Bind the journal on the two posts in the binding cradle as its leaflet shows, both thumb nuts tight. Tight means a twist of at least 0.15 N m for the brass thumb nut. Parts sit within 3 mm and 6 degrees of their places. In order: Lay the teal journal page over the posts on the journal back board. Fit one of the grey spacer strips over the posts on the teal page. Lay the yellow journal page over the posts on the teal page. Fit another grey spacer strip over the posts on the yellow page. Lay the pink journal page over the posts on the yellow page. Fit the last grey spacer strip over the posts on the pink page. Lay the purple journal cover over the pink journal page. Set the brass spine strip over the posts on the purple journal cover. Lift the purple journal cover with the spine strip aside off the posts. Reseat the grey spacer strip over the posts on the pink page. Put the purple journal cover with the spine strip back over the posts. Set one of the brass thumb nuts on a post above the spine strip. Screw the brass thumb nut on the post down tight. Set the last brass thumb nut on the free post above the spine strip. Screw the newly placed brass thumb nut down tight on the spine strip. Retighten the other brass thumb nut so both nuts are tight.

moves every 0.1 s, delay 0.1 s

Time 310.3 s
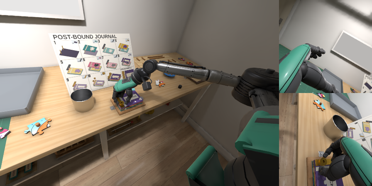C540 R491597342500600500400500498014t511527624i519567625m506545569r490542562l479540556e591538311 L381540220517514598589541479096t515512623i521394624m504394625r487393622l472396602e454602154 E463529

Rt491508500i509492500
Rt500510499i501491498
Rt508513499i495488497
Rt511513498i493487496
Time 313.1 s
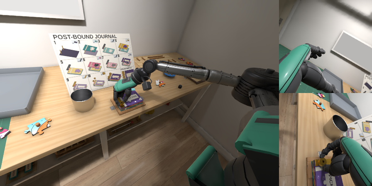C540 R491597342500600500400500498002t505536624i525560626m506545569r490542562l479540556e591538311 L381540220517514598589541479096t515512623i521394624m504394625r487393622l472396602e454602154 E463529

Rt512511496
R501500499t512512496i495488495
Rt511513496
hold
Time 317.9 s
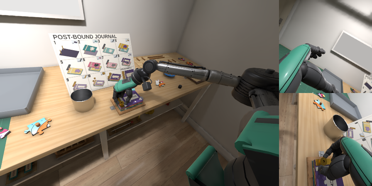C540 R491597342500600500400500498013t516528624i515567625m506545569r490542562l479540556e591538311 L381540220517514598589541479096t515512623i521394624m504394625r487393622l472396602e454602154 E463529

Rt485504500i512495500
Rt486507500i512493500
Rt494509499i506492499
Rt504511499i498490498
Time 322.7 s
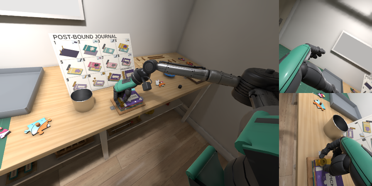C540 R491597342500600500400500498000t504536624i526558625m506545569r490542562l479540556e591538311 L381540220517514598589541479096t515512623i521394624m504394625r487393622l472396602e454602154 E463529

Rt512510496i494490495
Rt512511496i494489495
Rt512512495i495488495
Rt511514495
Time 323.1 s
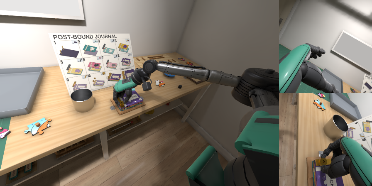C540 R491597342500600500400500498006t509532624i520562625m506545569r490542562l479540556e591538311 L381540220517514598589541479096t515512623i521394624m504394625r487393622l472396602e454602154 E463529

Ri499487496
Rt504500500i498501500
Rt503498500i499504500
Rt502496500i499505500
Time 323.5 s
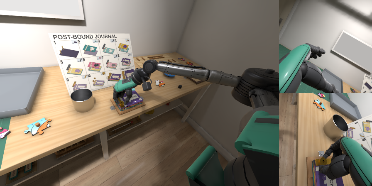C540 R491597342500600500400500498009t514530624i516564625m506545569r490542562l479540556e591538311 L381540220517514598589541479096t515512623i521394624m504394625r487393622l472396602e454602154 E463529

Rt498497499i501503499
Rt492500500i507501500
R500500500t486504500i512496500
Rt486507500i513493500
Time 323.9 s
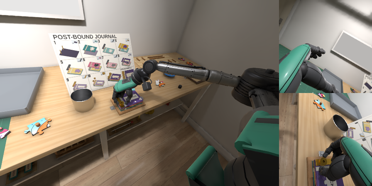C540 R491597342500600500400500498013t510528624i520567625m506545569r490542562l479540556e591538311 L381540220517514598589541479096t515512623i521394624m504394625r487393622l472396602e454602154 E463529

Rt492508499i507492499
Rt502510499i500491498
Rt509513498i494488497
Rt511513498i493487496
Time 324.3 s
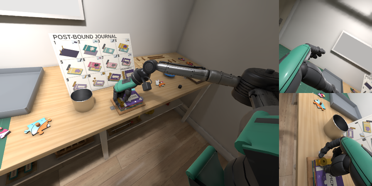C540 R491597342500600500400500498000t502537624i529558624m506545569r490542562l479540556e591538311 L381540220517514598589541479096t515512623i521394624m504394625r487393622l472396602e454602154 E463529

Rt511508499i494490497
Rt512508499i495491497
Rt512509498i495491496
Rt512510497i495490496
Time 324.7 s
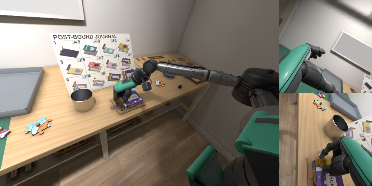C540 R491597342500600500400500498001t504536624i525559625m506545569r490542562l479540556e591538311 L381540220517514598589541479096t515512623i521394624m504394625r487393622l472396602e454602154 E463529

Rt513511496i495490495
Ri495489495
Rt512513495
Rt511514495i498487496
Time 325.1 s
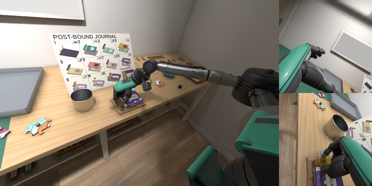C540 R491597342500600500400500498006t510533624i519562625m506545569r490542562l479540556e591538311 L381540220517514598589541479096t515512623i521394624m504394625r487393622l472396602e454602154 E463529

hold
Rt504498500i498502500
Rt503495500i498505500
Rt501496500
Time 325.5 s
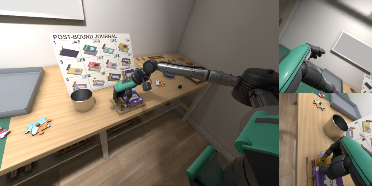C540 R491597342500600500400500498009t514530624i516564625m506545569r490542562l479540556e591538311 L381540220517514598589541479096t515512623i521394624m504394625r487393622l472396602e454602154 E463529

Rt495498500i504502500
Rt488502500i511498500
Rt486506500i514494500
Rt489508500i510493500
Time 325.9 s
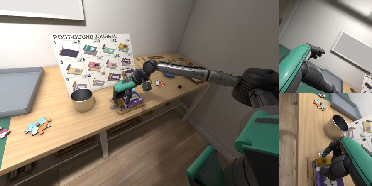C540 R491597342500600500400500498012t507528624i523566625m506545569r490542562l479540556e591538311 L381540220517514598589541479096t515512623i521394624m504394625r487393622l472396602e454602154 E463529

Rt498509500i502491499
Rt507512498i496489497
Rt511514498i493487496
Rt512508499i494490497
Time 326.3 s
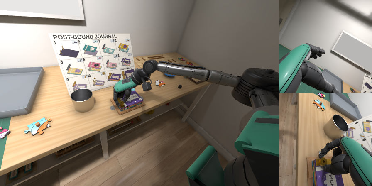C540 R491597342500600500400500498000t502538624i528558625m506545569r490542562l479540556e591538311 L381540220517514598589541479096t515512623i521394624m504394625r487393622l472396602e454602154 E463529

Rt512507499
Rt512508498i495490496
Rt512509497i495489495
Rt512510496i495489495
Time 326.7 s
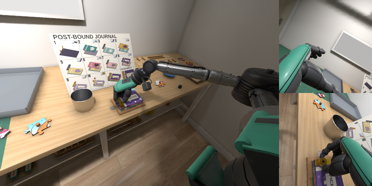C540 R491597342500600500400500498002t505535624i524560626m506545569r490542562l479540556e591538311 L381540220517514598589541479096t515512623i521394624m504394625r487393622l472396602e454602154 E463529

Rt512512496i495488495
Rt511513495i495487495
Rt510514495
hold
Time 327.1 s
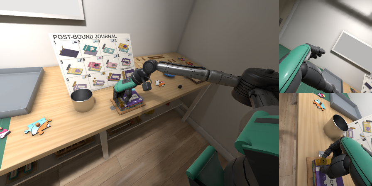C540 R491597342500600500400500498007t513532624i517562625m506545569r490542562l479540556e591538311 L381540220517514598589541479096t515512623i521394624m504394625r487393622l472396602e454602154 E463529

Rt502500499i499501500
Rt501497499i500504500
Rt500496500i499505500
Rt497497500i503503500
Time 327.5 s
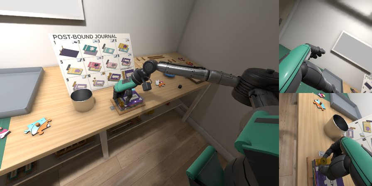C540 R491597342500600500400500498011t516529624i515565625m506545569r490542562l479540556e591538311 L381540220517514598589541479096t515512623i521394624m504394625r487393622l472396602e454602154 E463529

Rt490500500i508500500
Rt486504500i513496500
Rt487507500i512493500
Rt494509500i506492499
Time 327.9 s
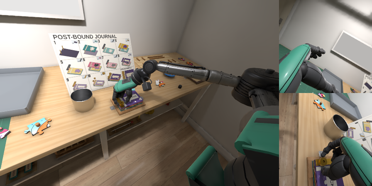C540 R491597342500600500400500498010t504530624i526565625m506545569r490542562l479540556e591538311 L381540220517514598589541479096t515512623i521394624m504394625r487393622l472396602e454602154 E463529

Rt503511499i498490498
Rt510513498i493487496
Rt513508499
Ri495491497
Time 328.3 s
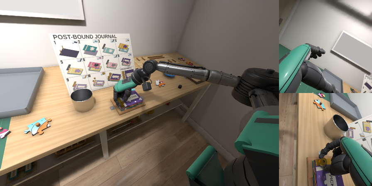C540 R491597342500600500400500498000t503538624i527558625m506545569r490542562l479540556e591538311 L381540220517514598589541479096t515512623i521394624m504394625r487393622l472396602e454602154 E463529

hold
Rt511509498i495490496
Rt512510496i495490495
Rt512511496i494490495
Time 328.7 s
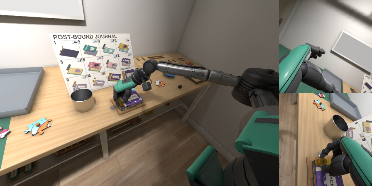C540 R491597342500600500400500498002t505535625i524560625m506545569r490542562l479540556e591538311 L381540220517514598589541479096t515512623i521394624m504394625r487393622l472396602e454602154 E463529

Rt512512495i495489495
Rt511513495i496488495
Rt510515495i498487496
Rt505500499i498501500
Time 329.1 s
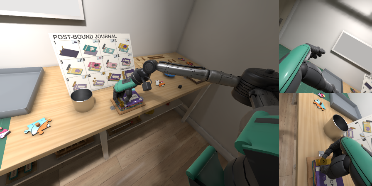C540 R491597342500600500400500498007t512531624i517562625m506545569r490542562l479540556e591538311 L381540220517514598589541479096t515512623i521394624m504394625r487393622l472396602e454602154 E463529

Rt503498499i499503500
Rt501496500i499505500
Rt498497500i500504500
R500500500t493499500i506502500
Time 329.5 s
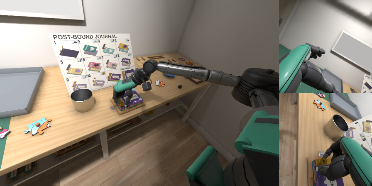C540 R491597342500600500400500498012t516528624i515566625m506545569r490542562l479540556e591538311 L381540220517514598589541479096t515512623i521394624m504394625r487393622l472396602e454602154 E463529

Rt487503500i511497500
Rt486507500i514493500
Rt491508500i509492500
Rt500510500i501491499
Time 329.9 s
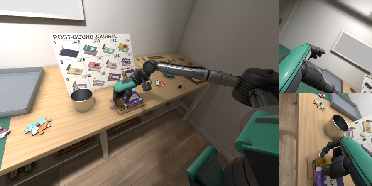C540 R491597342500600500400500498008t502531624i528563625m506545569r490542562l479540556e591538311 L381540220517514598589541479096t515512623i521394624m504394625r487393622l472396602e454602154 E463529

Rt508512499i495488497
Rt511513498i493487496
Rt511508499i494490497
Rt511508498
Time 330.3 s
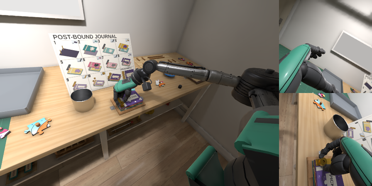C540 R491597342500600500400500498000t503537624i527558625m506545569r490542562l479540556e591538311 L381540220517514598589541479096t515512623i521394624m504394625r487393622l472396602e454602154 E463529

Rt512508498i495491496
Rt512509497i495490495
Rt512511496i494490495
Rt513512496
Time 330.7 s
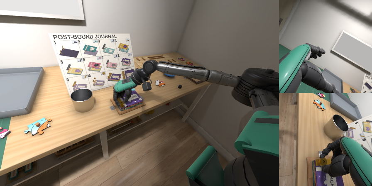C540 R491597342500600500400500498004t506534624i523560625m506545569r490542562l479540556e591538311 L381540220517514598589541479096t515512623i521394624m504394625r487393622l472396602e454602154 E463529

Rt512513495i496488495
Rt511514495i498487495
Rt509515495
Rt503499500i498502500
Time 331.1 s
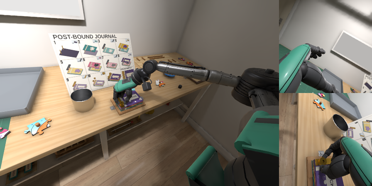C540 R491597342500600500400500498007t513532624i517562625m506545569r490542562l479540556e591538311 L381540220517514598589541479096t515512623i521394624m504394625r487393622l472396602e454602154 E463529

Rt502496500i498505500
hold
Rt497498500i504503500
Rt490501500i510499500
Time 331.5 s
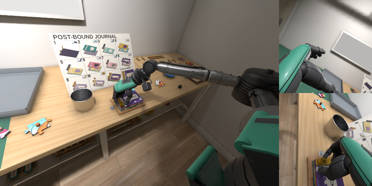C540 R491597342500600500400500498013t515528624i515567625m506545569r490542562l479540556e591538311 L381540220517514598589541479096t515512623i521394624m504394625r487393622l472396602e454602154 E463529

Rt485505500i513495500
Rt487507500i511493500
Rt496509499i504492499
Rt506512499i497489498
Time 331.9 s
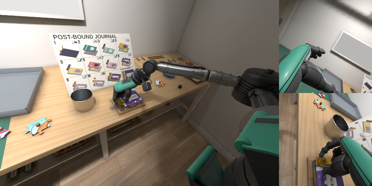C540 R491597342500600500400500498006t499533625i529562625m506545569r490542562l479540556e591538311 L381540220517514598589541479096t515512623i521394624m504394625r487393622l472396602e454602154 E463529

Rt511514498i493486496
Rt512508499i494490497
hold
Rt512508498i495490496
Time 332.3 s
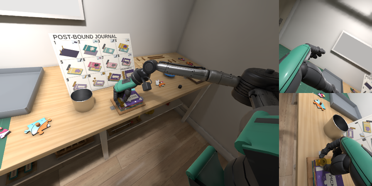C540 R491597342500600500400500498000t503537624i526559625m506545569r490542562l479540556e591538311 L381540220517514598589541479096t515512623i521394624m504394625r487393622l472396602e454602154 E463529

Rt512509497i495490495
Rt512509497i494489495
Rt513510496
Rt513512496i496488496
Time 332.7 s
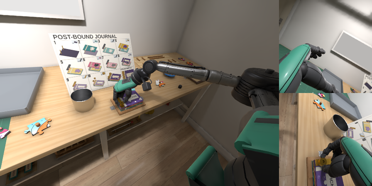C540 R491597342500600500400500498004t507535624i521561625m506545569r490542562l479540556e591538311 L381540220517514598589541479096t515512623i521394624m504394625r487393622l472396602e454602154 E463529

Ri497487495
Rt510514495
Rt505499500i498501500
Rt504496499i499504500
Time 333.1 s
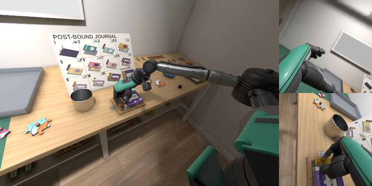C540 R491597342500600500400500498006t513532624i515562625m506545569r490542562l479540556e591538311 L381540220517514598589541479096t515512623i521394624m504394625r487393622l472396602e454602154 E463529

Rt503495500i499506500
Rt499497500i501503500
Rt492500500i507501500
Rt486504500i512496500
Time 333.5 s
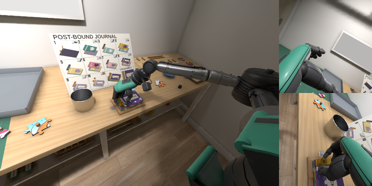C540 R491597342500600500400500498014t514527624i516567625m506545569r490542562l479540556e591538311 L381540220517514598589541479096t515512623i521394624m504394625r487393622l472396602e454602154 E463529

Rt486507500i513493500
Rt493508500i508492500
Rt502510499i500491498
Rt509513498i494488496
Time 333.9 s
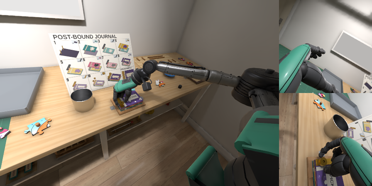C540 R491597342500600500400500498003t500534624i530560625m506545569r490542562l479540556e591538311 L381540220517514598589541479096t515512623i521394624m504394625r487393622l472396602e454602154 E463529

R500500500t511513498i493487496
Rt512508499i495490497
Ri495490497
Rt512508498i495490496
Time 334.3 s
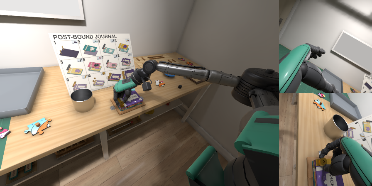C540 R491597342500600500400500498000t504536624i527559625m506545569r490542562l479540556e591538311 L381540220517514598589541479096t515512623i521394624m504394625r487393622l472396602e454602154 E463529

Rt511510497i494490495
Rt511511496i494489495
Rt511512495i494488495
Rt511513495
